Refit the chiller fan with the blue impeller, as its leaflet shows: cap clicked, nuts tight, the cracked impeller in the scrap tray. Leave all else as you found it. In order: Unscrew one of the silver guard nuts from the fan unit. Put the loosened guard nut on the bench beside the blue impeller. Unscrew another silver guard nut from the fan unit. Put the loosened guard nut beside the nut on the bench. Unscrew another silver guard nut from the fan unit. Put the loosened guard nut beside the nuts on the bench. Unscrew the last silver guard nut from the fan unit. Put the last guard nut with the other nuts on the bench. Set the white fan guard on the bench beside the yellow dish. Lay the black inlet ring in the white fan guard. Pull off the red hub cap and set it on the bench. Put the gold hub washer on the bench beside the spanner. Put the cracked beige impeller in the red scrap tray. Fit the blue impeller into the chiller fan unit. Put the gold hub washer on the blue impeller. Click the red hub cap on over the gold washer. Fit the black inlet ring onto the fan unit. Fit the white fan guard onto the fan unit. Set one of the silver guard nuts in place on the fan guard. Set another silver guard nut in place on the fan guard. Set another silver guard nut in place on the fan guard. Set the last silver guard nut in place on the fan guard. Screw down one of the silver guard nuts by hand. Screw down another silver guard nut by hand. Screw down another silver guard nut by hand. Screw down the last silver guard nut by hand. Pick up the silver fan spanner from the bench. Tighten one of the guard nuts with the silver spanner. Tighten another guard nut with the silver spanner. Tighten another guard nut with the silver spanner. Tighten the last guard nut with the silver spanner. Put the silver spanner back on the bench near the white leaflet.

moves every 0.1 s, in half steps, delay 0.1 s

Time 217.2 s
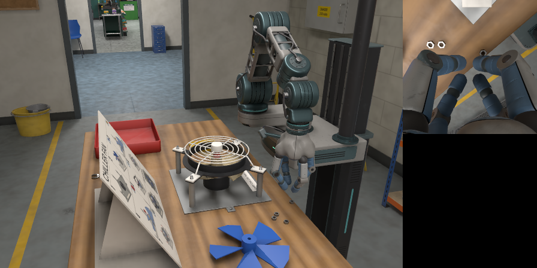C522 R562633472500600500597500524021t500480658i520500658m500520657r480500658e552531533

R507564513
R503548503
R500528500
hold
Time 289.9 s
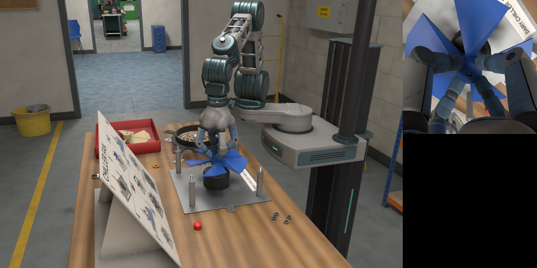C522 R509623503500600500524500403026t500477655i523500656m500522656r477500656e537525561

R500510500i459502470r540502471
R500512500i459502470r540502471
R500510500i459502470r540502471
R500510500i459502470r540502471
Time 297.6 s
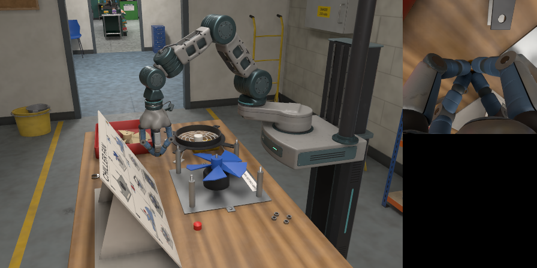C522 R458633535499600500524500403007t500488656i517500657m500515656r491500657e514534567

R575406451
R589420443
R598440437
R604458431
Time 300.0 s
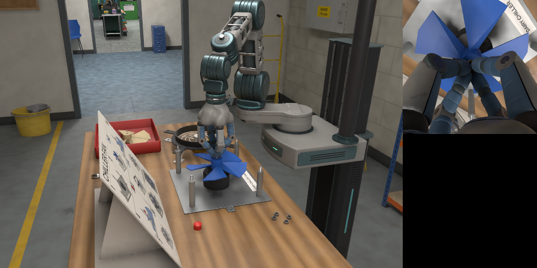C522 R508621503500600500524500403007t500488656i517500657m500515656r491500657e537524561

R500510500
hold
R500502500
hold
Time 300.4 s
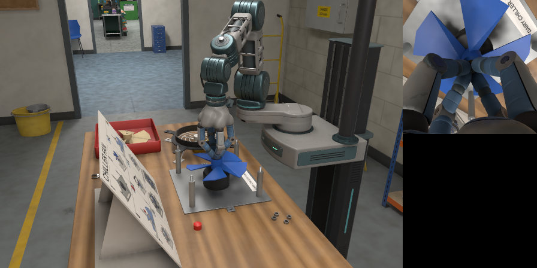C522 R508623503500600500524500403007t500488656i517500657m500515656r491500657e537524560

hold
Rt500507496i484500492m500488493r514500491
Rt500498499i495500496m500498497r502500496
Rt500488501i506500499m500509500r487500499
Rt500484502i511500501m500513502r482500501
Ri513500502
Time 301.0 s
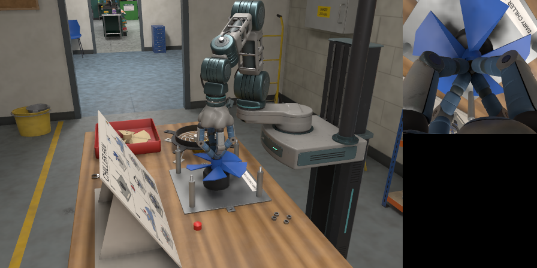C522 R508623503500600500525500403016t500482656i518500656m500518655r486500656e537524560

Ri508500502
R500500500i503500500
Rm500501500
R499484499
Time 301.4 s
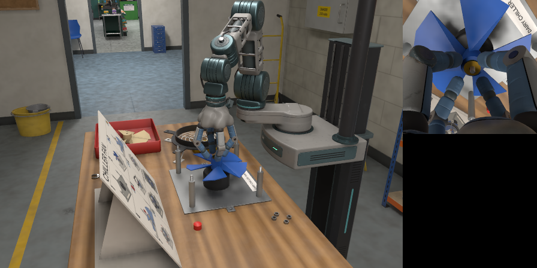C522 R508623503500600500524500403036t500472658i528500658m500527657r473500658e537524560

R499456496
R493438470
R484436429
R472452392e472522418
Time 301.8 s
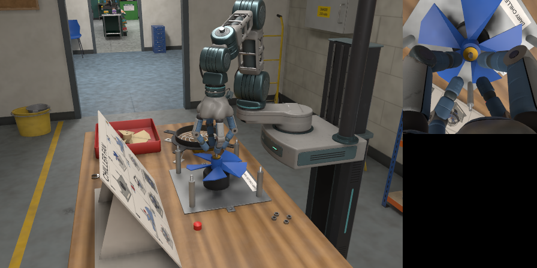C522 R507613499500600500524500403036t500472658i528500657m500527657r473500658e538524561

R467478372
R467504370
R467526367
R470548373
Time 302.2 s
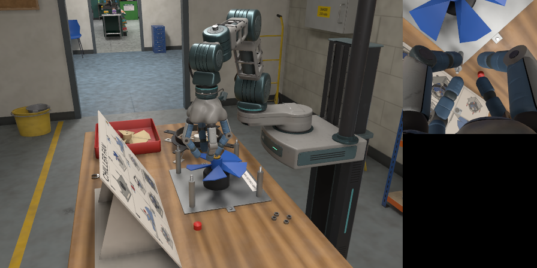C522 R500610469501600501524501403036t500472658i528500657m500527657r473500658e530533533

R471568385
R477586405
R484598432
R490594459
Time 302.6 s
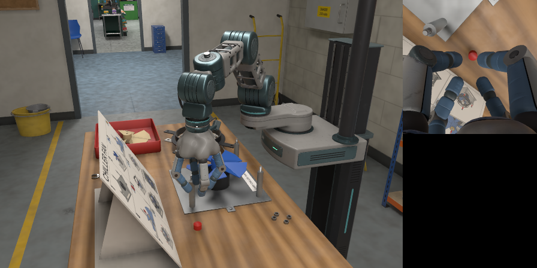C522 R495627449501600501525501403036t500472658i528500657m500527657r473500658e525547512

R496576482
R497552494
R500524500
hold
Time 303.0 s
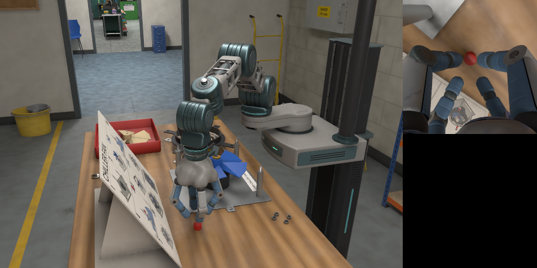C522 R494638447500600500524500403036t500472658i528500657m500527657r473500658e524551508

R500500500
hold
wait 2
R500520500
R500540500
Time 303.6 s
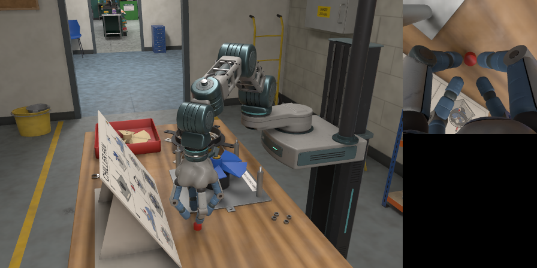C522 R494639447500600500524500403036t500472658i528500657m500527657r473500658e524552508

R501544501
R501534501
R501520501
hold
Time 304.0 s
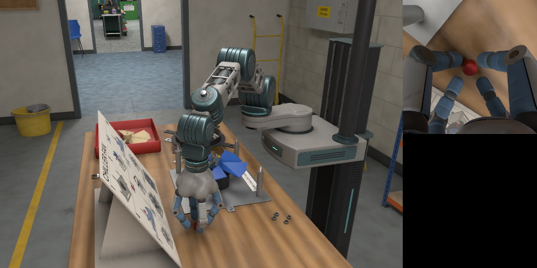C522 R494647447500600500524500403036t500472658i528500657m500527657r473500658e523555507

hold
hold
Rt500505500i496500500m500495500r506500500
hold
Rt500505500i496500500r506500500
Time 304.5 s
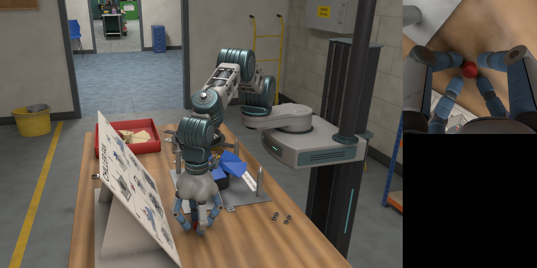C522 R494648447500600500524500403035t500473658i527500657m500527657r474500658e523555507

Rt500505500i496500500m500495500r506500500
Rt500505500i496500500m500495500r506500500
Rt500505500i496500500m500495500r506500500
Rt500505500i496500500m500495500r506500500
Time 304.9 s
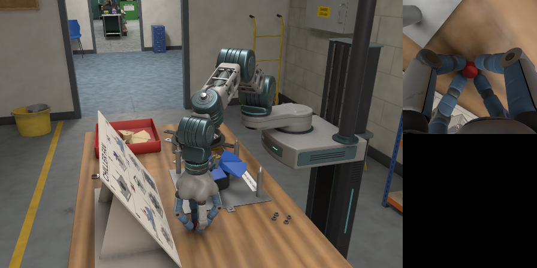C522 R494648447500600500524500403020t500481658i522500657m500520658r482500658e523555507

Rt500505498i493500497m500492497r509500496
Rt500516490i476500486m500475485r525500484
Rt500526482i462500472m500462471r539500469
Rt500528480i458500467m500458466r542500465
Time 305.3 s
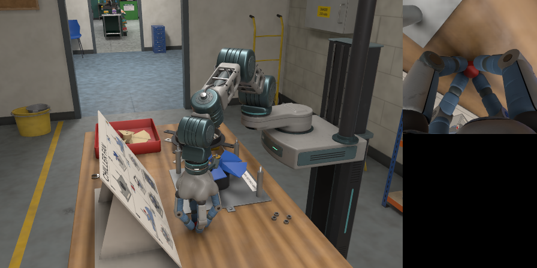C522 R494648447500600500524500403015t500483657i520500657m500518657r485500657e523555507

Rt500527482
Ri459500468r540500467
hold
hold
R499474501
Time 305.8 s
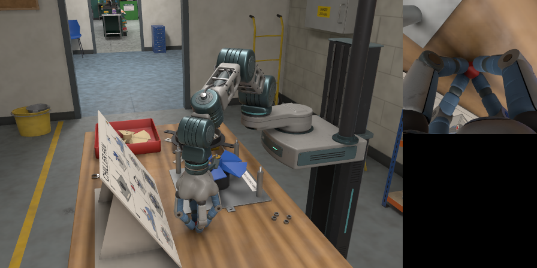C522 R494648447500600500524500403014t500484656i519500657m500517657r486500657e523555507

R500446503
R503416514
R507400527e511456543
R512394547
